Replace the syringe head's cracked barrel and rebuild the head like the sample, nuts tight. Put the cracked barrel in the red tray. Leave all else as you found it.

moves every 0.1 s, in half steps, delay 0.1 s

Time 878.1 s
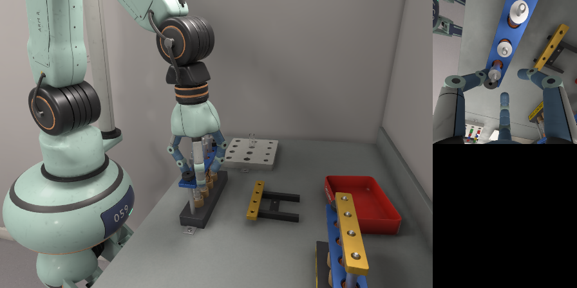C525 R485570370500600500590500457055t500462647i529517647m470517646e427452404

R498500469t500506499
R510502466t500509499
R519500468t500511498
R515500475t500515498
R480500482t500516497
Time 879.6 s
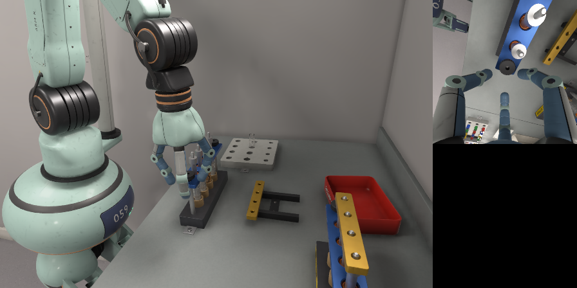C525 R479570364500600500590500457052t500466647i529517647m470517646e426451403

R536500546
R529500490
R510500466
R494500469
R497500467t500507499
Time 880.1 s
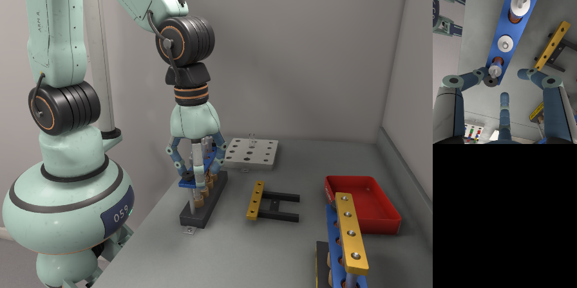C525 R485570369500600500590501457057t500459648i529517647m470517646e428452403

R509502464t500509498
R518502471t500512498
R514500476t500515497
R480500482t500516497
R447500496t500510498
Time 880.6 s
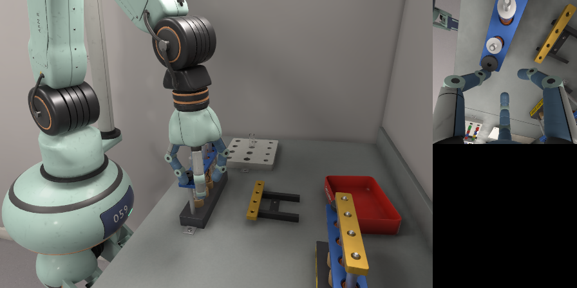C525 R485570361500600500591500458051t500468646i529517647m470517646e430453401

R468496549t500499500
R514494591t500494501
R537498555
R533500497t500496501
R512502470
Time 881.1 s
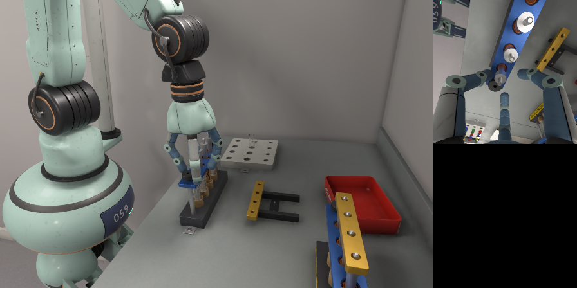C525 R484569372500600499591500458051t500467646i529517647m470517646e425451405

R493502472
R493502472
R497504467t500507499
R479504464t500509499
R463502475t500510498
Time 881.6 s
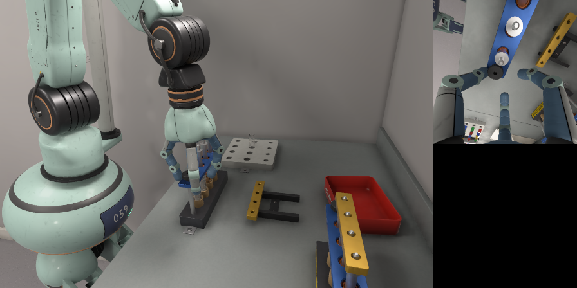C525 R483570364500600500590500457055t500462647i529517647m470517646e428452402

R485496534t500503499
R522494582t500498500
R536496551
R532500495
R512502470
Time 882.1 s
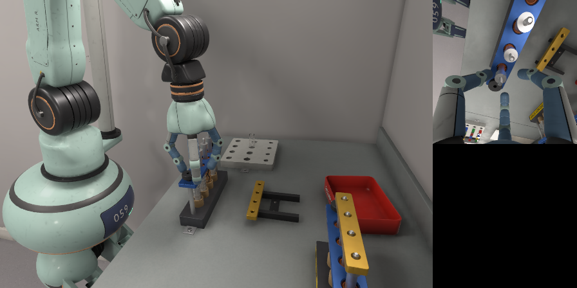C525 R484569372500600499591500458052t500467646i529517647m470517646e425451405

R493504472
R492504470
R495504468t500507499
R481502467t500508499
R464500477t500509499
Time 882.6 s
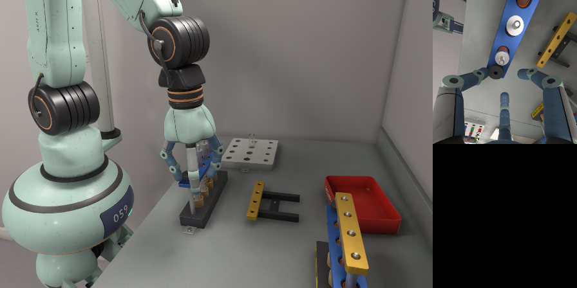C525 R483570364500600500590500457054t500463647i529517647m470517646e428452402

R485498534t500502500
R520496583t500499500
R536496551t500497500
R532498495
R511502468
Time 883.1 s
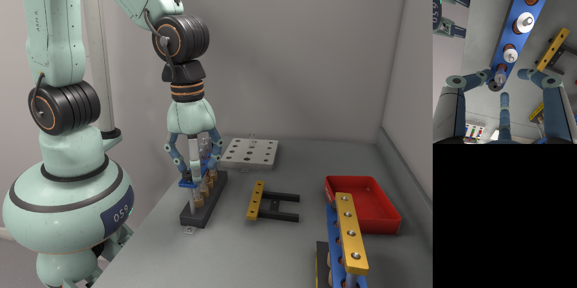C525 R484569372500600499591500458052t500467646i529517647m470517646e425451405

R493504472
R493504472t500505499
R496504470t500507499
R481502467t500508499
R460502470t500509499
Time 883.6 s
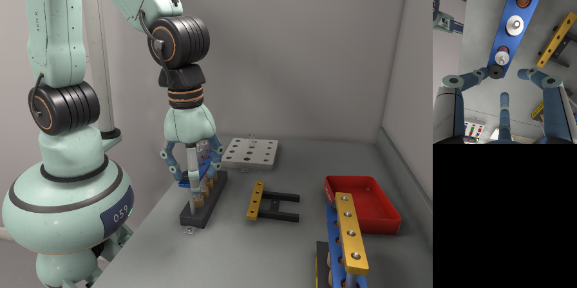C525 R483570364500600500591500457054t500463647i529517647m470517646e428452402

R470500488t500503500
R492500507t500499500
hold
Rt500498500
R500500500
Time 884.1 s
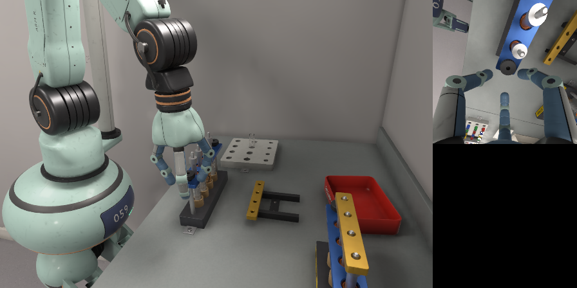C525 R478570363500600500591500457051t500467646i529517647m470517646e426451403

hold
R501500502t500504500i496498500m504498500
R502498511500508500500
R500498521500516500500t500504500i496498500m504498500
R501498525500518500500t500504500i496497500m504498500
R501500525500518500500t500504500i496497500m504498500
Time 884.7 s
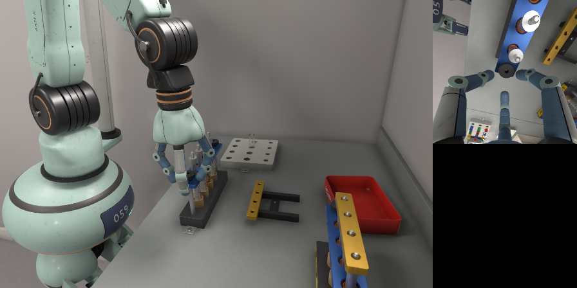C525 R478570365500600500588500452044t500470646i526515647m474515646e425451404

R500500521500516500500t500504500i496497500m504498500
R501498518500514500500t500504500i496498500m504498500
R500498512500510500500t500504500i496498500m504498500
R500500507t500504500i496498500m504498500
Rt500504500i496498500m504498500
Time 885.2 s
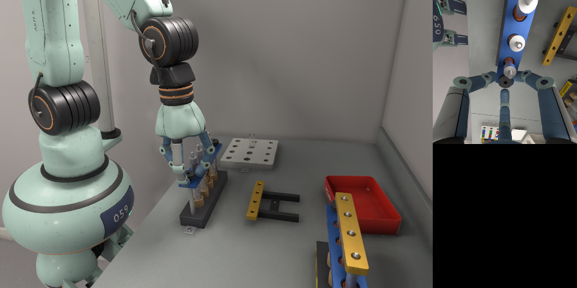C525 R479569370500600499580500440031t500477646i520512647m479512646e423450406

Rt500504500i496498500m504498500
Rt500504500i496498500m504498500
R500500500500496500500t500504500i499500500m499500500
R500500500500490500500t500502499i496498498m503498498
R500500500500484500500t500507497i488493494m511494495
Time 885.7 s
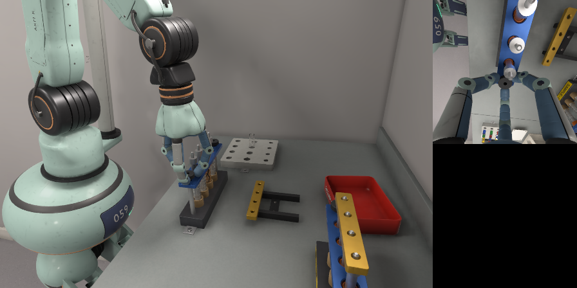C525 R479569370500600499581500441023t500481647i517510647m483510647e423450406

R500500500500482500500t500512493i482489489m518490490
R500498500500482500500t500514493i481489489m519489489
R500496500500488500500
R500494500500494500500
R500490500m518491490
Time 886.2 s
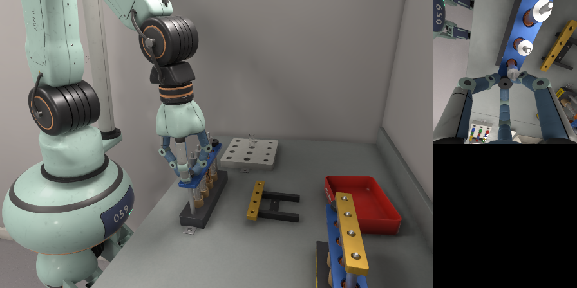C525 R479569370500600500588500453020t500483646i516509646m484509646e422450406

R500484500500498500500
R497466499
R493450500501496502500
R481452499500488500500
R468470500500480500500
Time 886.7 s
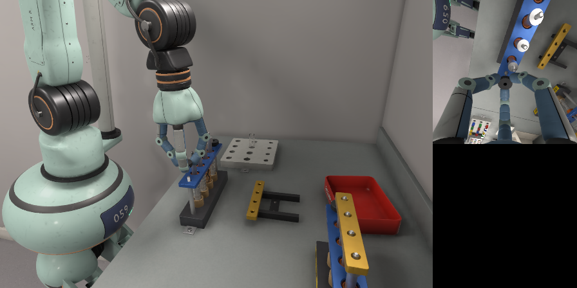C525 R478562370500600500590500456020t500483646i516509646m484509646e418449409

R455510503500474500500
R450552501500472500500
R452586500501472502500
R459604501501476502500
R470612501500484500500
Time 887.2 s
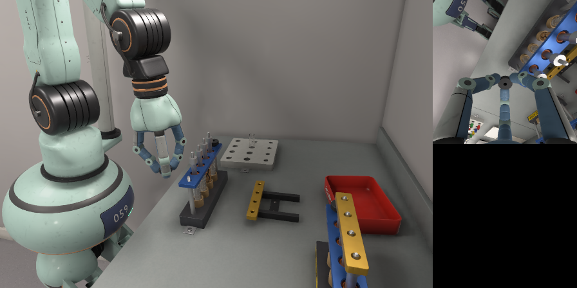C525 R466569371500600500598500478020t500483646i516509646m484509646e415449411

R479610500500490500500
R488588500498494501500
R496564500
R498538501
R498522501
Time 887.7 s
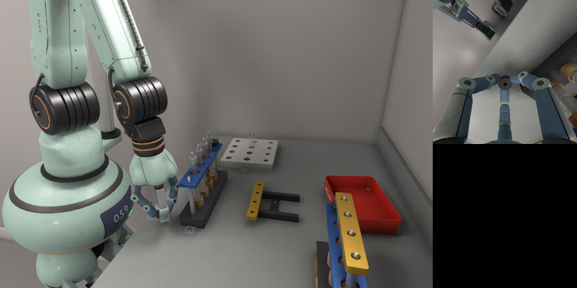C525 R462594371499600500599501487020t500483646i516509646m484509646e433454397

R500512500
R502506499
R502502499
hold
hold
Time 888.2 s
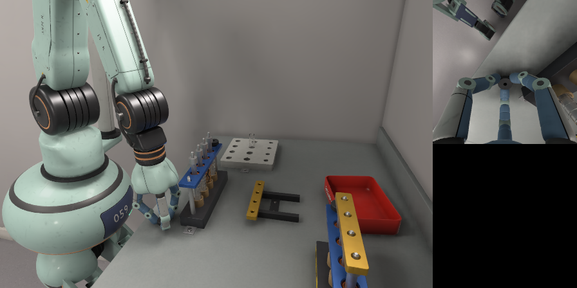C525 R462598371500600500599500487021t500483646i516509646m484509646e436456395

Rt500507497i490495495m510496495
Rt500499500i499500500m501500500
Rt500498500i502501500m498501500
Rt500496500i503502500m497502500
Rt500489500i509505500m491505500
Rt500485500i513508500m487508500
Rt500489500i510506500m490506500
Rm495503500
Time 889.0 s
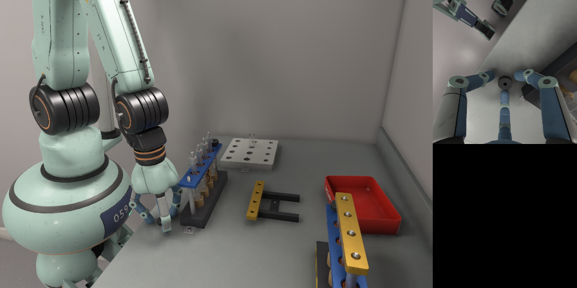C525 R462598371500600500599500487045t500469646i526515647m473515646e436456395

hold
hold
R500492500
R500480500
R501462502
R502442503
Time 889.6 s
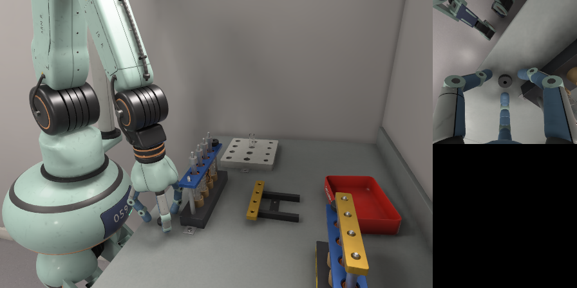C525 R462596371500600500599500487052t500467646i530517646m471517646e434455397

R507420508
R513404515
R522398526
R531402538502500499500
R541408548
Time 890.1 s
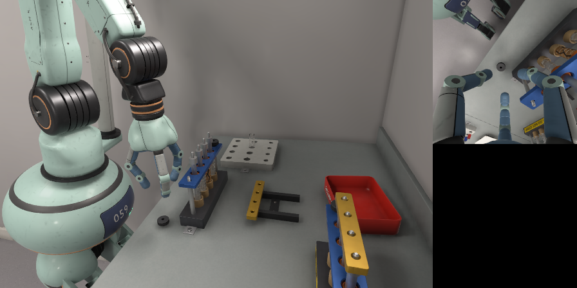C525 R464574374500600499599500487052t500466646i530517646m471517646e415449410

R551418556
R560436564501502502500
R567454572
R569482575503502501500
R569510575
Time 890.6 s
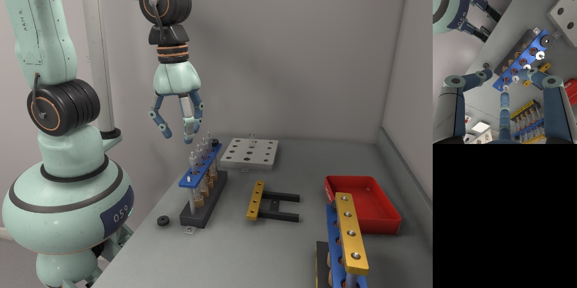C525 R478553390500600499599500486052t500466646i530517646m471517646e406448412

R558542564502502499500
R541568548
R527574531
R513564515
R504544507
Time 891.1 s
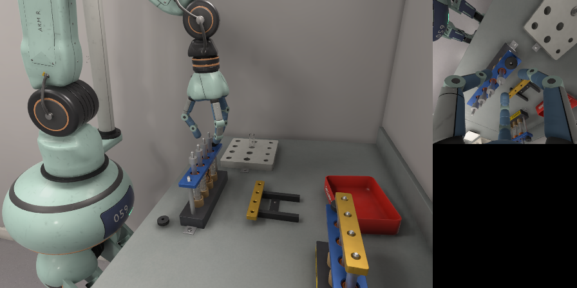C525 R492565405500600499599500485052t500466646i530517646m471517646e422450409

R501520502
hold
hold
R515500558
R530500603
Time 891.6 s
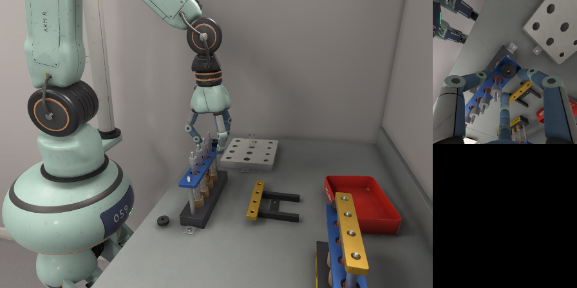C525 R492570406500600500599500485052t500466646i530517646m471517646e426451409

R536500553
R534500478
R514500457
R492500474
R487500478t500503500
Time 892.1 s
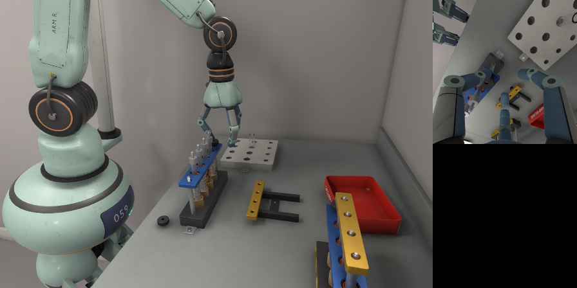C525 R499570414500600500599500484054t500463647i530517646m471517646e432453410

R493500472t500505500
R500500472t500507499
R500500477t500509499
R480500489t500510498
R462500506t500510498
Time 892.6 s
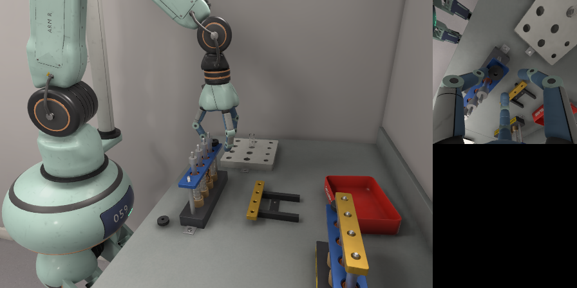C525 R497570408500600500599500484055t500461647i530517646m471517646e430452409

R493500548t500504499
R539500579t500498500
R545502538t500496501
R526502478
R501498462
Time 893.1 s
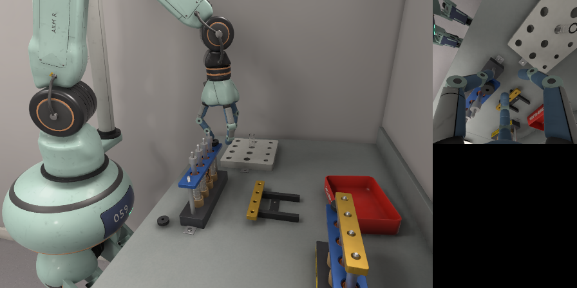C525 R499570418500600499599500485051t500468646i530517646m471517646e432453411

R487498478
R486500476
R492500470
R500500472t500506498
R502500476t500509498
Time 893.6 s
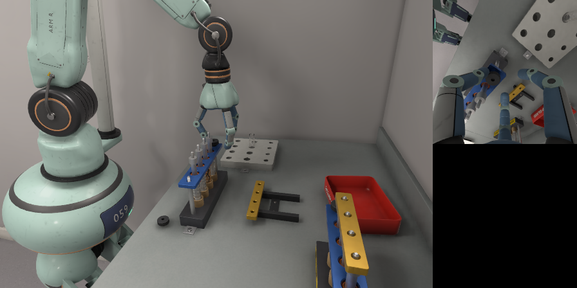C525 R497570411500600500599500484056t500460648i530517646m471517646e430452409

R480500486t500510498
R461500504t500510498
R491500549t500504499
R537500580t500498500
R545502538t500496501
